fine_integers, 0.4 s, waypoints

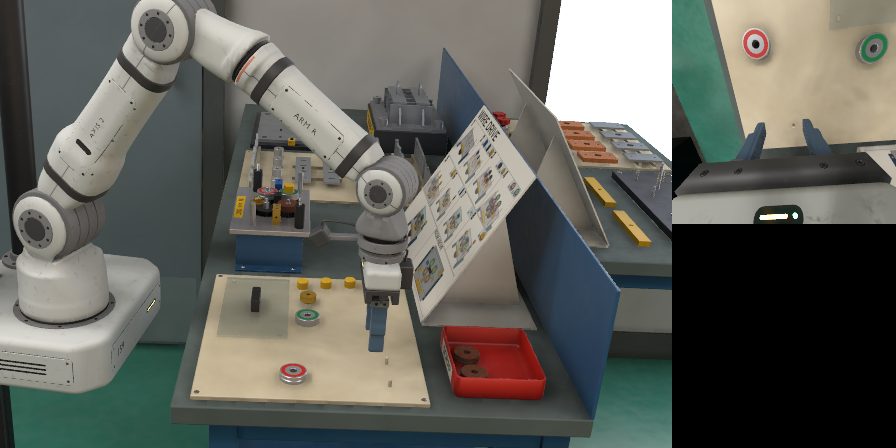R 591 -146 61, 0 -1 -100, -16 99 -1, 52. Base. Camera 641 -1261 685, -10 92 -38, 99 13 6
59124,-14623,6138,-2482,31303,-136,5243,0,0,0

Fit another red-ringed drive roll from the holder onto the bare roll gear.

49007,-19509,4944,-2479,31357,-154,5243,17,2,0
